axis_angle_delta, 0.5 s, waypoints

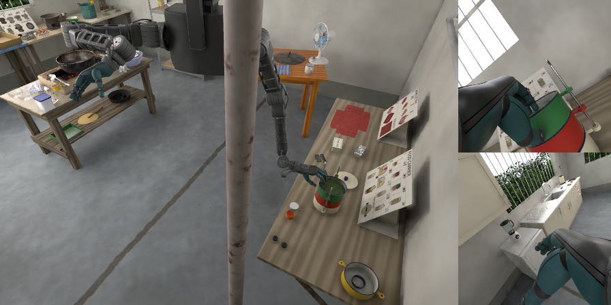R 504 -286 737, 81 17 -55, 13 -98 -12, 96, tips 15 -12 123, 21 106 124, 4 106 125, -13 107 122. L 163 646 147, 11 66 -74, -12 -73 -67, 36, tips 15 -21 124, 20 -72 125, 3 -72 125, -12 -72 122. Base. Camera 1209 429 1219, -72 -19 -66, -25 97 -1

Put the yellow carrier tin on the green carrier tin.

right position: 0.0 0.0 0.0
left position: -0.7 -4.9 6.1; thumb: 0.0 0.0 0.0; index: 0.0 -0.1 0.0; middle: 0.1 -0.1 0.0; ring: 0.0 0.0 0.0
